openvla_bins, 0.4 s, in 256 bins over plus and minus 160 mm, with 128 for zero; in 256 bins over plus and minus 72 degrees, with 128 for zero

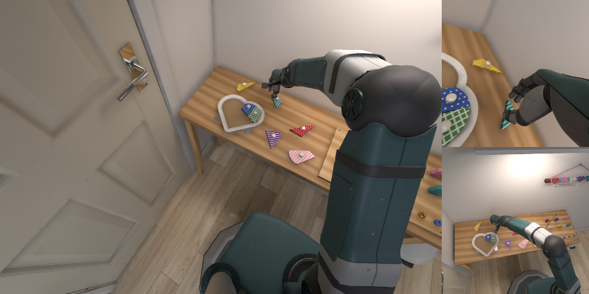R 211 -221 817, -1 46 89, 4 -89 46, 27, tips 15 26 125, 24 67 126, 7 68 125. Camera 689, 0 -46 -89

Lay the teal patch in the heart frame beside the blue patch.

145 129 144 128 130 129 70 128 128 128 128 128 128 128 128 128
